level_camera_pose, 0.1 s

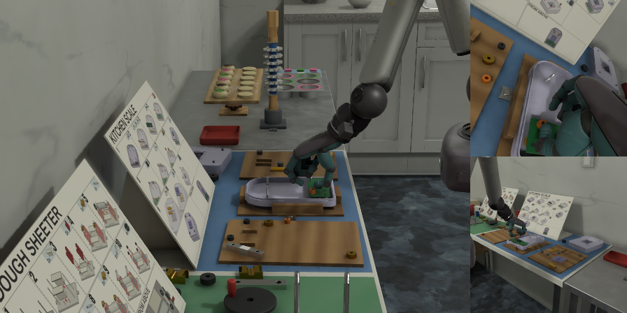R 149 594 1492, -3 100 2, -95 -4 31, 11, tips 18 28 107, 17 66 107, 7 43 74, -10 40 66, -22 39 59. Base. Camera 641, -1 33 94, 100 2 0
R537648623497600502405496531011t500500500i500500500m500500500r500500500l500500500 B500500500

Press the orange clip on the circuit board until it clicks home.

R535649624499600501405499531011r500500499l500500501
